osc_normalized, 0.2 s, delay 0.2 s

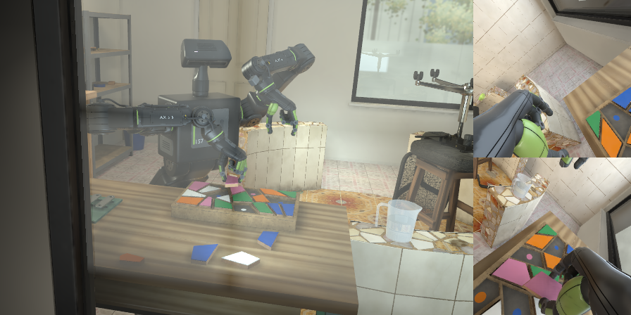R 404 -103 103, -1 -1 -100, 61 79 -1, 20, tips 15 22 124, 15 70 125, 7 45 63, -10 42 56, -22 42 51. L 416 79 244, 1 1 -100, -74 -67 -1, 40, tips 15 -9 124, 15 -84 125, 6 -43 74, -10 -40 66, -21 -40 59. Base. Camera 1501 -879 559, -78 56 -28, 57 82 5

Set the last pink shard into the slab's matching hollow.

[0.003, 0.158, -0.088, 0.000, -0.003, 0.146, 0.90, 0.000, 0.000, 0.000, 0.000, 0.000, 0.000, 0.000, 0.000, 0.000, 0.000, 0.000, 0.000, 0.000, 0.000, 0.000, 0.000, 0.003, 0.000, 0.000, 0.000, 0.000, 0.15, 0.000, 0.000, 0.000, 0.000, 0.000, 0.000, 0.000, 0.000, 0.000, 0.000, 0.000, 0.000, 0.000, 0.000, 0.000, 0.000, 0.000, 0.000]
